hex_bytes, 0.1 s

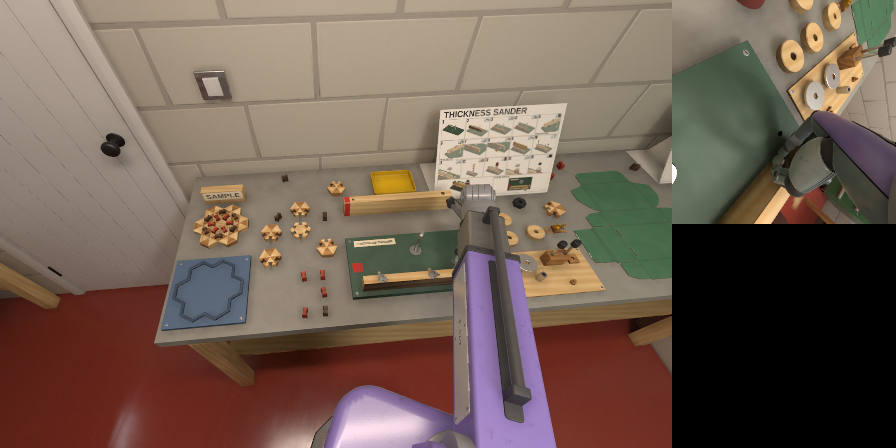R 351 781 435, -43 79 -43, 87 49 3, 0, tips 15 34 121, 16 62 122, 6 35 83, -8 30 75, -17 31 67. Base. Camera 829, 0 80 60, 100 0 0

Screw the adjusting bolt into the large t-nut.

7FC7F68126258108BCFFF80080080080080080080D7F77F18017FA7EE8048067EA800800800
